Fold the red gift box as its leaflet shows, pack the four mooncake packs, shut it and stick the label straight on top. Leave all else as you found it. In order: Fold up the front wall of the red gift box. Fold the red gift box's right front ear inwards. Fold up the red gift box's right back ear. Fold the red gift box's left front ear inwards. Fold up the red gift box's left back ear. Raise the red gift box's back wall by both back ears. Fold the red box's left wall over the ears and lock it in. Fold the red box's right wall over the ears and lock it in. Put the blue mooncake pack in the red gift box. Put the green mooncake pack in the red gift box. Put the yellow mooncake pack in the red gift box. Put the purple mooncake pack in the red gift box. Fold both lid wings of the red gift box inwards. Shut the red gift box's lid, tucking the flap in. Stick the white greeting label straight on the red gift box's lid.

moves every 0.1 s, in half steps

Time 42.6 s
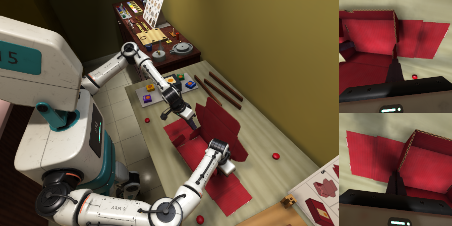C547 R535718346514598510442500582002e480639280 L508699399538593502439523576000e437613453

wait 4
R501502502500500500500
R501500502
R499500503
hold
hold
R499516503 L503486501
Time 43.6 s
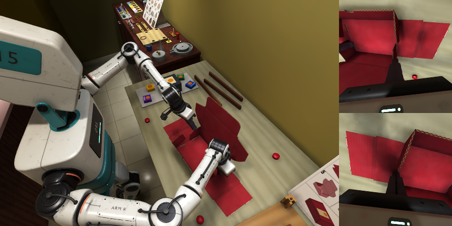C547 R535718346514598510443499582002e480639280 L508699399537593502439523576000e437613453

R499530503 L497468504501500502500
R500532500 L472478528499496512500
L442506558496492522500e464496539
L429516572496492527500
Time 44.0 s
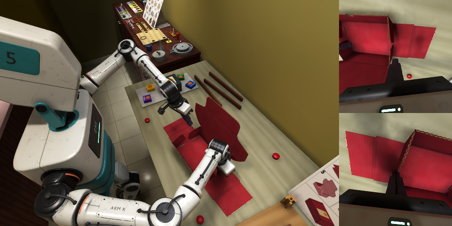C547 R535718346514598511443499582002e480639280 L503695403532595503436519575000e433611458

L425518572497492529500
L427518571497490529500
R498534501 L427520571497492529500
L434534567497492524500e460516535
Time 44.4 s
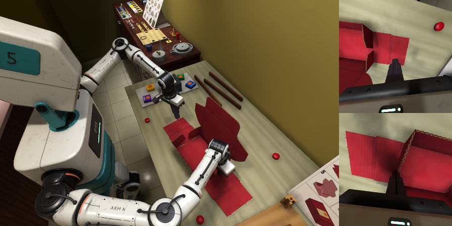C547 R535718346514598511443499582002e480640280 L484699421510600501428506569000e423614468

L442552560497494520500e464522530
L460572548499496514500e481528519
L478582535
L492556520
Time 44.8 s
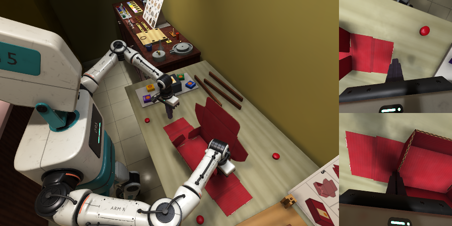C547 R535718346514598511443499582002e480640280 L474713432500600500426500567000e417620473

hold
hold
hold
hold
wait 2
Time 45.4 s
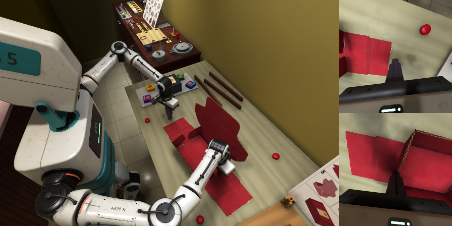C547 R535718346514598511443499582002e480640280 L474715432500600500426500567000e417621473

L505502502
hold
hold
hold
L504516498
